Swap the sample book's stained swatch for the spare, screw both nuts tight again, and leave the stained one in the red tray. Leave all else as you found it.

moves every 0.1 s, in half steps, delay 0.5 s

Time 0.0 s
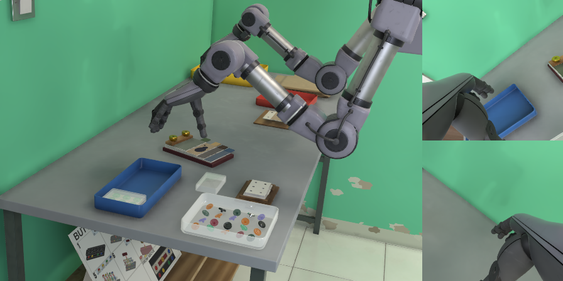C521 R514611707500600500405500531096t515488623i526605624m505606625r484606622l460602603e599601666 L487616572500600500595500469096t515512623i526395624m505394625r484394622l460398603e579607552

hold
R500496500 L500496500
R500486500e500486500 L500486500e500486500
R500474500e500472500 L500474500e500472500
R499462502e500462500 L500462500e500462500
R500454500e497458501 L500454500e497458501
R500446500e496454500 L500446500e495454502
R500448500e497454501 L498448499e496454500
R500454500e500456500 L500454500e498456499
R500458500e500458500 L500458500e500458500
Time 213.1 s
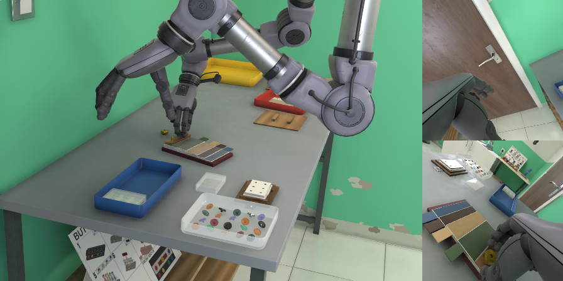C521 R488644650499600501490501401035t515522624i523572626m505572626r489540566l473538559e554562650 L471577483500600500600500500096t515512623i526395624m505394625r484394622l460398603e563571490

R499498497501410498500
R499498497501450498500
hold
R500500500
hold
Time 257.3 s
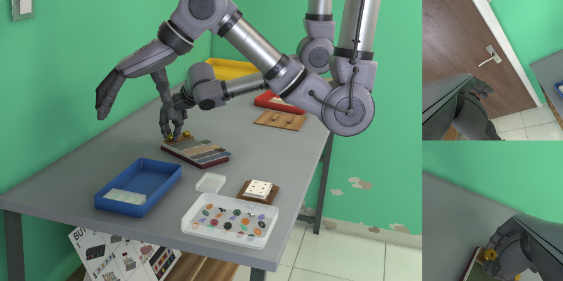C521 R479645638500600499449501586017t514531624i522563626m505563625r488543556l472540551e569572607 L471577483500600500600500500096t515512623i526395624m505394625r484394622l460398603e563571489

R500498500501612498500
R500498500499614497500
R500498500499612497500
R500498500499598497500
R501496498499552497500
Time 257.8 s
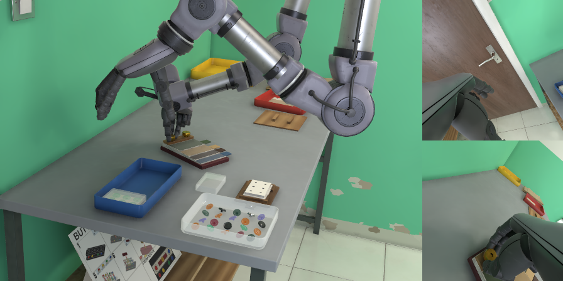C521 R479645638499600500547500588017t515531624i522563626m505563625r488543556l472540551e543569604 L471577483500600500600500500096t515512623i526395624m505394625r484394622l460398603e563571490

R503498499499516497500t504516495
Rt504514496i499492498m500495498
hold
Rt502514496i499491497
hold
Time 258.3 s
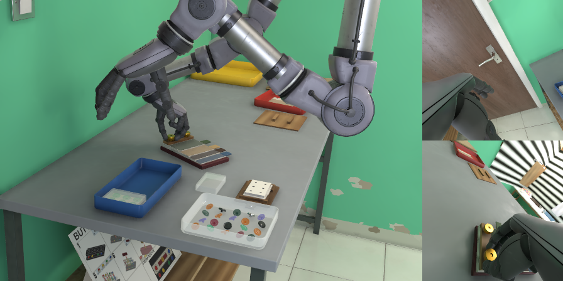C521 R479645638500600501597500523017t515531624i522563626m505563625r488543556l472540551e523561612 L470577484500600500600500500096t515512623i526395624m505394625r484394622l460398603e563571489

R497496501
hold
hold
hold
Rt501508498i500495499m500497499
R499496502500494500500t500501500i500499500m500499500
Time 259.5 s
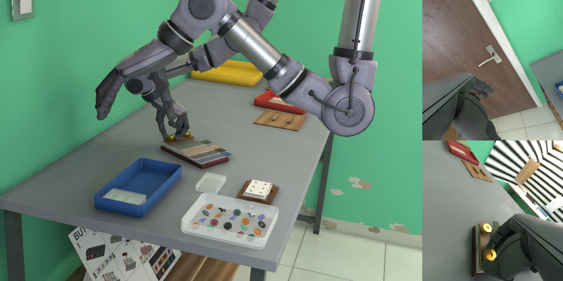C521 R479644638500600501597499526019t516530625i522565626m505563625r488543556l472540551e524561611 L471577483500600500600500500096t515512623i526395624m505394625r484394622l460398603e563571489

R501500498500392500500i501506500m500506500r500499505l500499504
R502500501502392501500t499496500i500503500r500499505l500499506
R503502499502388501500r500499506l500499505
R503502499499392502500l500499504
R502500501499392502500r500499504l500499503
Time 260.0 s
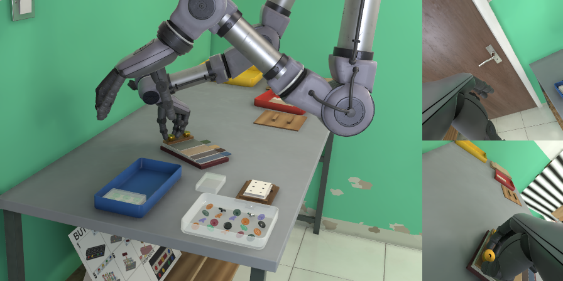C521 R478644638501600500555500583025t516527625i522568626m505567625r488543556l472540551e542569604 L471577483500600500600500500096t515512623i526395624m505394625r484394622l460398603e563571489

R502500501499392502500r500499502
R502500501499392502500
R500498500497394501500
R500498500497396501500
R499500502497402501500
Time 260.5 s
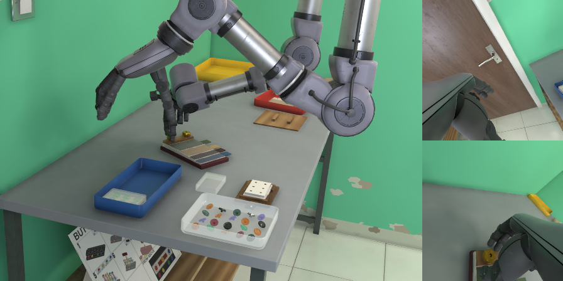C521 R479644638501600500462500592035t515522625i523572626m505572625r489541564l473538558e567572605 L471577483500600500600500500096t515512623i526395624m505394625r484394622l460398603e563571489

R499500502497400501500
R499498502497398501500
R500498500496396500500
R500498500496390498500
R497498501496392498500
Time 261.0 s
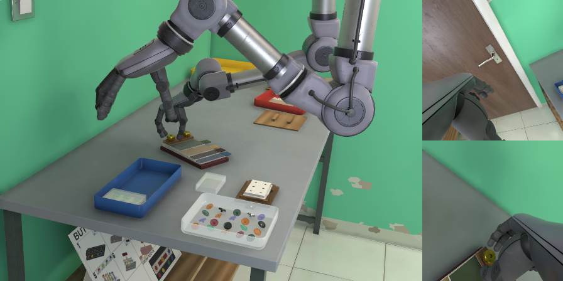C521 R479644638501600501402501521035t515522625i523572626m505572625r489540566l473538559e578570621 L471577483500600500600500500096t515512623i526395624m505394625r484394622l460398603e563571489

R497498501496390498500
R497498501496392498500
R500498500496392498500
R498498499497392496500
R498498499497390496500
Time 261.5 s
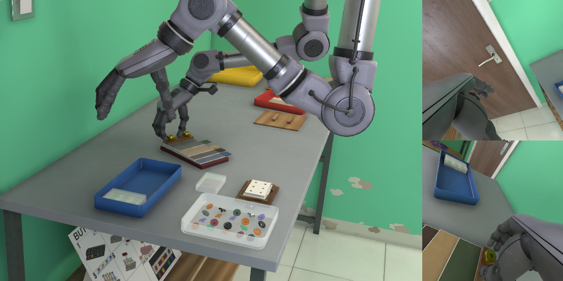C521 R479644638501600503426502433035t515522625i523572626m505572625r489540566l473538559e567567641 L471577483500600500600500500096t515512623i526395624m505394625r484394622l460398603e563571489

R498496499498392495500
R501498498500390496500
R499498497500390496500
R499498497502392496500
R499496497501418498500
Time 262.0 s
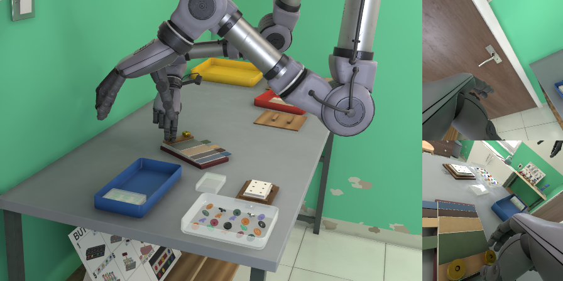C521 R479644638499600501515502401035t515522625i523572626m505572625r489540566l473538559e539564637 L471577483500600500600500500096t515512623i526395624m505394625r484394622l460398603e563571490

R499498497501458498500
hold
hold
hold
hold
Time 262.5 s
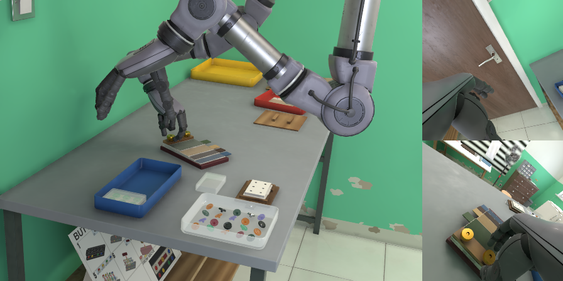C521 R479644638499600500590501456035t515522625i523572626m505572625r489540566l473538559e521559622 L470577483500600500600500500096t515512623i526395624m505394625r484394622l460398603e563571490

hold
R503502499
hold
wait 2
R496502503t500503500i500496500m500498500
R496504503t500506500i499493500m500495500
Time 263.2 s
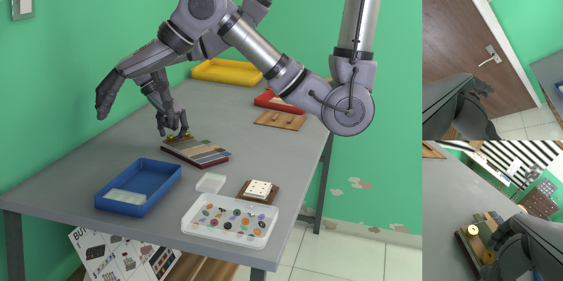C521 R479644638500600500594500465035t515522625i523572626m505572625r489540566l473538559e520559621 L471577483500600500600500500096t515512623i526395624m505394625r484394622l460398603e563571489

R496504503m500495500
R499502502t500505500i499493500m500495500
Rt500505500i499493500m500495500
Rt500505500i500498499m500495500
Rt500505500m500495500
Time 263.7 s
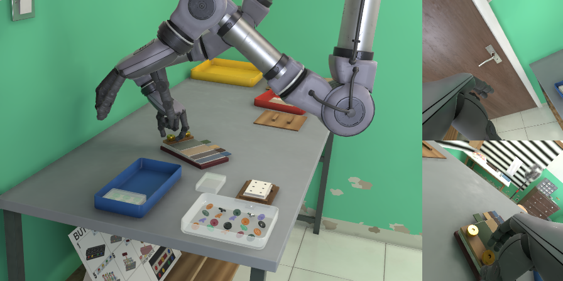C521 R479644638500600500594500465032t515523625i523570626m505571625r489540566l473538559e519558621 L471577483500600500600500500096t515512623i526395624m505394625r484394622l460398603e563571489

Rt501504499i499493498m500498499
Rt501511496i499488497m500495497r500500498l500500498
Rt502515495i499486497m500493496r500500497
Ri499488497l500500497
R498500499500508500500t502516495i499489497m500494498r500500497
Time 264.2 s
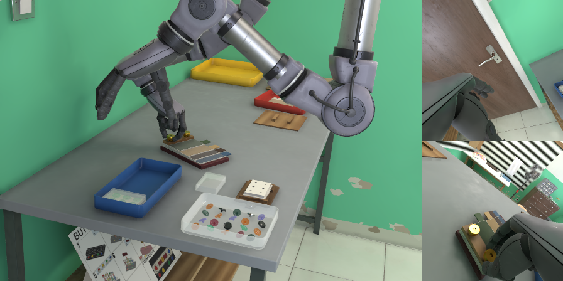C521 R478644638500600500594500465020t515530625i522565626m505564626r489540566l473538559e518558621 L471577483500600500600500500096t515512623i526395624m505394625r484394622l460398603e563571489

R498500499500544500500r500500497l500500498
R500500500499584502500l500500498
R502500501499604502500t502517495r500500497l500500498
R504500502499610502500t503519494i499488496m500492497l500500498
R502500501497610501500t504521493i499487496m500491496r500501497l500501498
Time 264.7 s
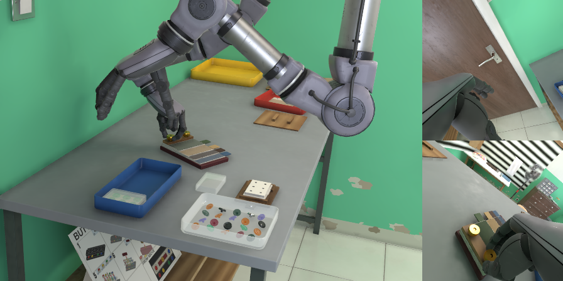C521 R478645638500600501594500465017t515530624i522562626m505562625r489540563l473538557e518558621 L471577483500600500600500500096t515512623i526395624m505394625r484394622l460398603e563571489

R502500501497610501500t504522492l500501498
R502500501497610501500r500501498l500501498
R503500499499610502500i499486495r500501499
R503500499499608502500
R503500499499610502500r500502499l500501499
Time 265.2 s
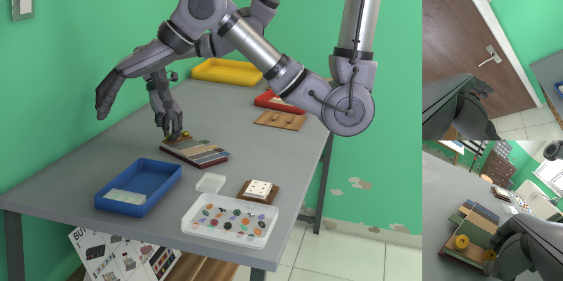C521 R478645638500600501540501408017t514530624i522562626m505563625r489540559l473538554e535563636 L471577483500600500600500500096t515512623i526395624m505394625r484394622l460398603e563571489

R501500498499610502500
R501500498501610503500
R501500498501606503500
R501500498501602503500
R501498498504598502500
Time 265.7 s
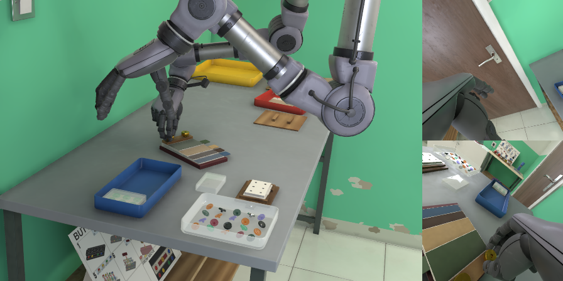C521 R478645638501600501446501416017t514531624i522562626m505562625r488542556l473539552e563566642 L471577483500600500600500500096t515512623i526395624m505394625r484394622l460398603e563571489

R500498496504596502500
R500500496502596501500
R499500497502600501500t505522493i499487496l500501500
R498498499503606499500
R498500499503608499500
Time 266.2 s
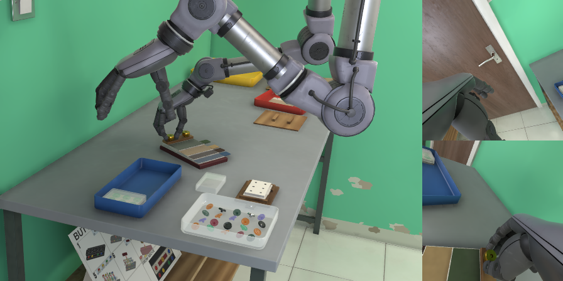C521 R478645639501600499400501497017t514531624i522562626m505562625r488543556l472540551e577570624 L471577483500600500600500500096t515512623i526395624m505394625r484394622l460398603e563571489

R496500498504608500500
R498498499503610499500
R498498499503610499500
R498500499501610498500
R498498499501590498500
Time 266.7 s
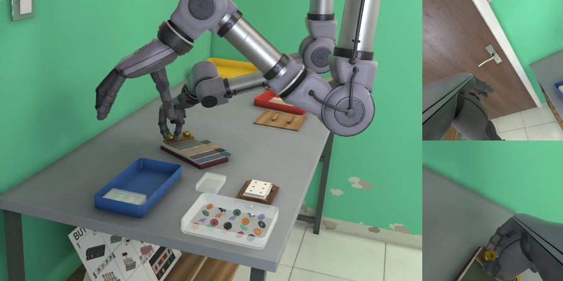C521 R479645638501600499437501577017t515531624i522562626m505562625r488543556l472540551e569572608 L471577483500600500600500500096t515512623i526395624m505394625r484394622l460398603e563571490

R498498499501550498500
hold
R503498499t505520493i499488496m500493497
Rt504517495i499489497m500494498
Rt504519493i499488496m500493497
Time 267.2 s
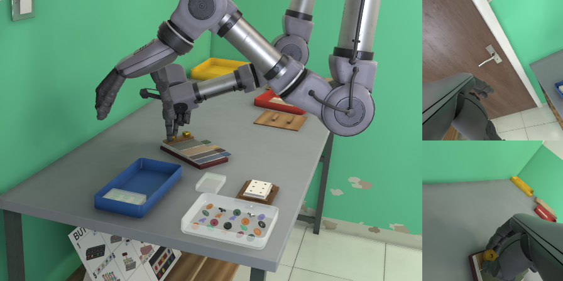C521 R478645638499600500528501596017t514531624i522562626m505563625r488543556l472540551e546570604 L471577483500600500600500500096t515512623i526395624m505394625r484394622l460398603e563571489

Rt504521493i499487496m500492497
Rt504522492i499486495m500491496
hold
hold
Rt502512497i499492498m500495498
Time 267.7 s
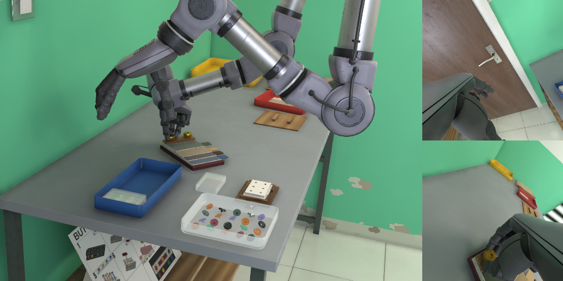C521 R478645638500600500540500592017t515531624i522563626m505563625r488543556l472540551e544569604 L471577483500600500600500500096t515512623i526395624m505394625r484394622l460398603e563571489

Rt500501500i500499500m500499500
Rt500499500i500501500m500501500
Ri500501500
Rt500500499i500501500m500501500
Rt500499500i500501500m500501500
Rt501496500i500504500m500505500
Rt501492500i501510499m500508500r500498504l500498504
Rt501492500m500509500r500497506l501497505
Rt500495500i501506499m500505500r500498507l501498506
Ri500501500r500499506l500499505
Rr500500504
R500492500i500499500r500499503l500500502
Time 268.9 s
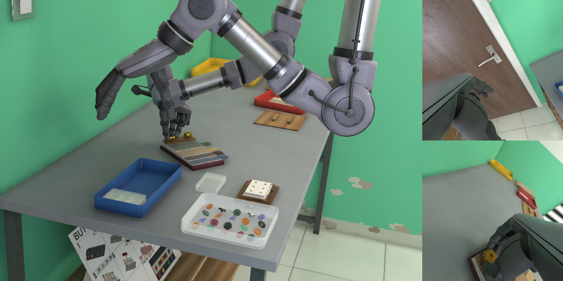C521 R478644638500600500540500591028t515525624i522568626m505568625r488543556l472540552e544569604 L471577483500600500600500500096t515512623i526395624m505394625r484394622l460398603e563571489

R500474500
R500452500r500500501
R498434499
R501418498501498498500
R504402500501490498500
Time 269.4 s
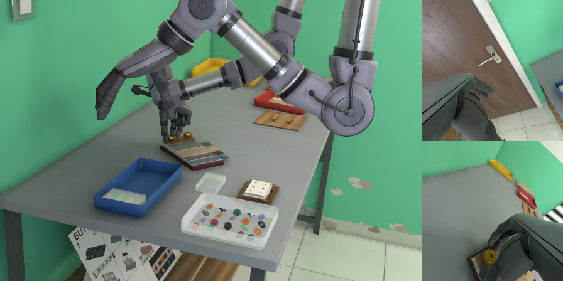C521 R478644638500600500540500591039t515520624i523574626m505574625r489540565l473538559e544569604 L471577483500600500600500500096t515512623i526395624m505394625r484394622l460398603e563571489

R513406500500476500500
R524428501500454500500
R534460499501436498500
R538478501501428498500
R536488500500430500500
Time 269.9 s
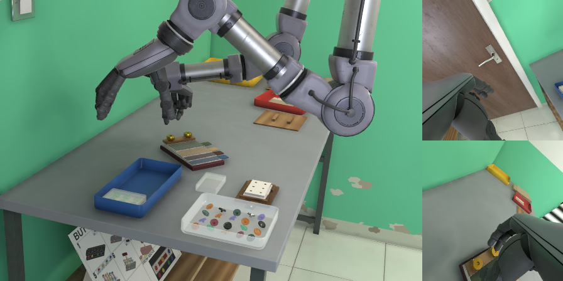C521 R478625638500600500538500593038t515520624i523573626m505574625r489540566l473538559e549570602 L471577483500600500600500500096t515512623i526395624m505394625r484394622l460398603e563571489

R536492500500430500500
R536498500500432500500
R535500502500432500500
R531500500499440502500
R523500498499454502500
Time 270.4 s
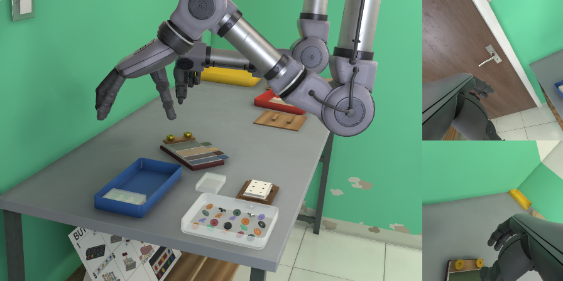C521 R486614638500600500484500599038t515520624i523573626m505574625r489540566l473538559e571571599 L471577483500600500600500500096t515512623i526395624m505394625r484394622l460398603e563571489

R516500499499468502500
hold
R502500501500496500500
hold
hold
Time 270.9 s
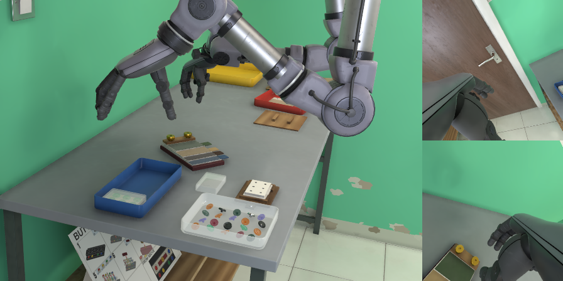C521 R495613638501600500435500576038t515520624i523573626m505574625r489540566l473538559e591568604 L471577483500600500600500500096t515512623i526395624m505394625r484394622l460398603e563571489

hold
hold
hold
hold
hold
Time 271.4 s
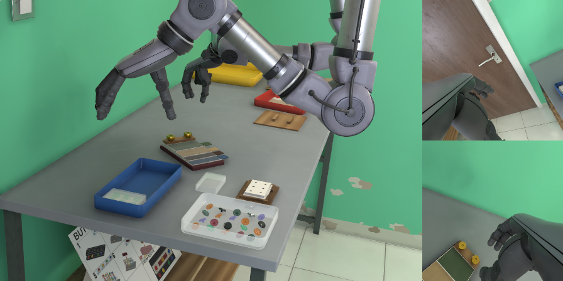C521 R496613638500600500430500571038t515520624i523573626m505574625r489540566l473538559e593567606 L471577483500600500600500500096t515512623i526395624m505394625r484394622l460398603e563571489

hold
hold
hold
hold
hold
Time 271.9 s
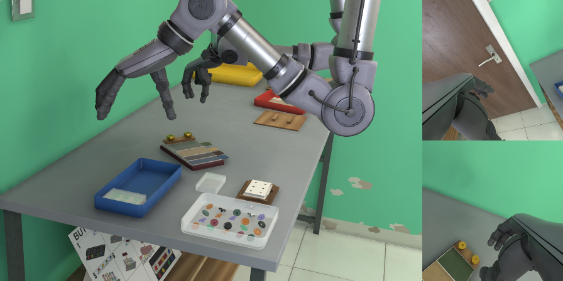C521 R496613638500600500430500571038t515520624i523573626m505574625r489540566l473538559e593567606 L471577483500600500600500500096t515512623i526395624m505394625r484394622l460398603e563571489

hold
hold
hold
hold
hold
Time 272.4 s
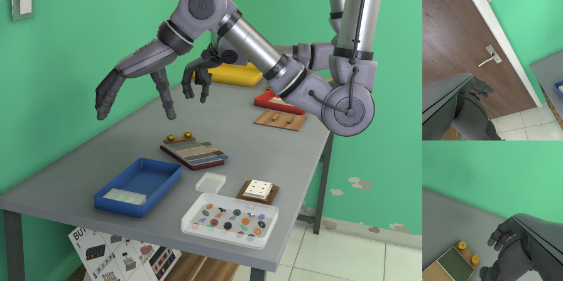C521 R496613638500600500430500571038t515520624i523573626m505574625r489540566l473538559e593567606 L471577483500600500600500500096t515512623i526395624m505394625r484394622l460398603e563571489

done
